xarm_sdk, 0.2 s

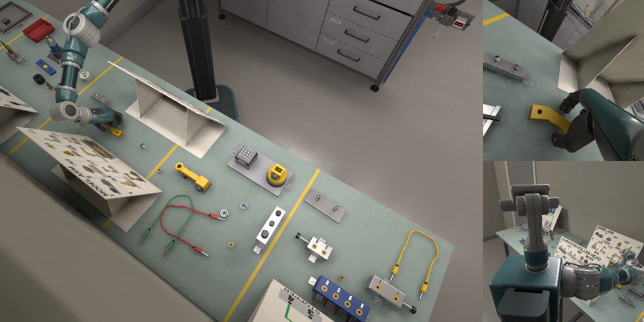R 500 -421 20, 1 -1 -100, -48 88 -1, 47, tips 15 16 124, 24 78 125, 7 79 125, -10 40 66, -21 39 60. Base. Camera 1288 -4 1076, -44 8 -89, 18 98 0
arm.set_servo_cartesian([500.4, -420.7, 20.1, -179.6, 0.2, -151.4])
arm.set_gripper_position(420)
arm.move_thumb(15.4, 15.8, 124.4)
arm.move_index(23.5, 77.9, 125.5)
arm.move_middle(6.7, 78.6, 124.9)
arm.move_ring(-9.9, 40.3, 66.3)
arm.move_little(-21.3, 39.2, 59.9)
base.move(0.0, 0.0, 0.0)

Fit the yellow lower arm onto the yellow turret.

arm.set_servo_cartesian([500.9, -420.5, 18.2, -179.5, 0.2, -151.4])
arm.set_gripper_position(426)
arm.move_thumb(15.5, 15.3, 124.5)
arm.move_index(23.6, 77.8, 125.5)
arm.move_middle(6.6, 78.9, 125.0)
arm.move_ring(-10.0, 40.3, 66.4)
arm.move_little(-21.4, 39.3, 59.6)
base.move(0.0, -0.1, 0.0)
